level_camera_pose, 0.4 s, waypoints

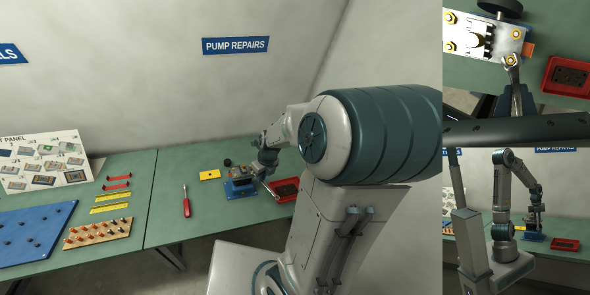R 177 553 389, 2 100 0, 87 -2 49, 14. Base. Head 11 43. Camera 724, 0 68 73, 100 0 0
R544638347502600500587498549014 B500500500 E500500

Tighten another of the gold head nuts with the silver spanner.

R547638347500600499583500556000 B500500501 E499500
